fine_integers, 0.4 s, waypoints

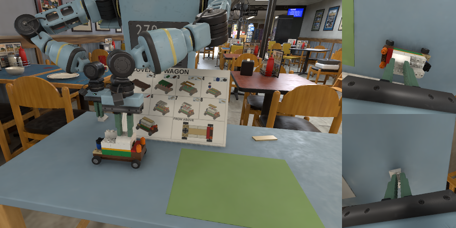R 179 -269 32, -1 1 -100, -5 -100 -1, 9. L 495 -47 112, 0 -1 -100, -5 -100 1, 22. Base. Camera 1044 137 401, -92 -7 -37, -9 100 2
17913,-26873,3220,-31327,823,173,850,49497,-4728,11202,31354,-725,-67,2183,0,0,0

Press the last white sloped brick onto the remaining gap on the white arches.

18180,-26878,3199,-31328,834,201,0,49818,-4448,9095,31376,-718,-34,2177,19,-4,3
